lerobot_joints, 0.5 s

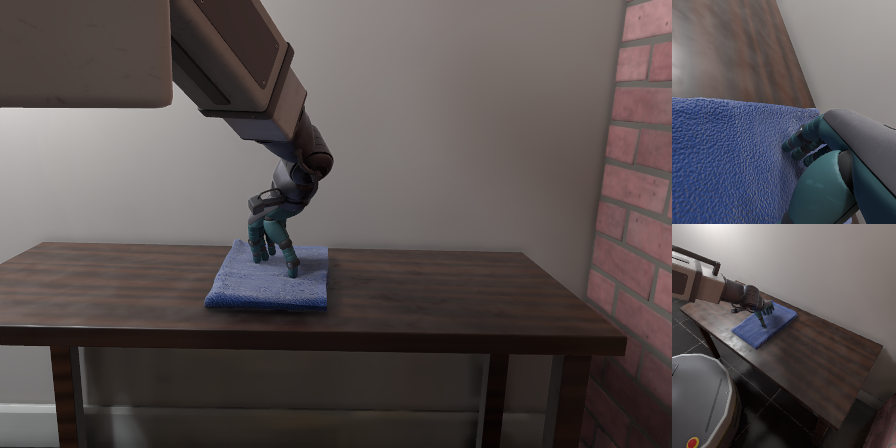R joints -25 56 48 50 -40 -105, 477 298 30, 21 2 -98, -1 100 2, 80, tips 15 0 122, 21 95 121, 4 95 123, -12 96 120, -28 95 102. Torso joints 499. Camera -34 -447 310, 64 74 -23, 76 -65 3
{"j1.pos": -24.5, "j2.pos": 56.4, "j3.pos": 48.2, "j4.pos": 49.9, "j5.pos": -40.1, "j6.pos": -104.7, "grip.pos": 86, "thumb_x.pos": 15.0, "thumb_y.pos": -0.4, "thumb_z.pos": 122.1, "index_x.pos": 21.2, "index_y.pos": 94.8, "index_z.pos": 121.4, "middle_x.pos": 4.0, "middle_y.pos": 95.2, "middle_z.pos": 122.9, "ring_x.pos": -12.4, "ring_y.pos": 95.6, "ring_z.pos": 119.7, "little_x.pos": -28.5, "little_y.pos": 94.7, "little_z.pos": 102.0, "t1.pos": 499.4}

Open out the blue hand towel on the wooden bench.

{"j1.pos": -24.5, "j2.pos": 55.5, "j3.pos": 54.2, "j4.pos": 50.8, "j5.pos": -39.5, "j6.pos": -105.8, "grip.pos": 87, "thumb_x.pos": 14.9, "thumb_y.pos": -1.1, "thumb_z.pos": 122.1, "index_x.pos": 21.2, "index_y.pos": 94.8, "index_z.pos": 121.3, "middle_x.pos": 4.0, "middle_y.pos": 95.4, "middle_z.pos": 122.9, "ring_x.pos": -12.5, "ring_y.pos": 95.1, "ring_z.pos": 119.7, "little_x.pos": -28.4, "little_y.pos": 94.9, "little_z.pos": 102.5, "t1.pos": 499.4}
